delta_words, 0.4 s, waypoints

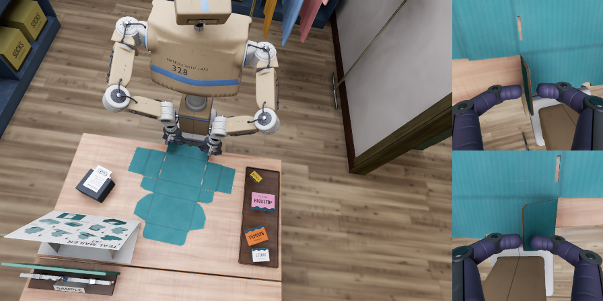R -113 1258 620, 9 99 -9, -96 11 24, 10, tips 0 -15 128, 0 11 127. L 68 1257 574, -12 99 -4, -96 -10 24, 16, tips 0 19 128, 0 -14 127. Base. Camera 1303, 11 90 42, 99 -13 0

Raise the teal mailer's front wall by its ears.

R left 19 down 5 away 6 tipaway 1 tipleft 6 open 17t500493503i500511505 L right 20 down 5 near 4 tipnear 1 tipright 6 open 10t500503502i500493503 B500500500
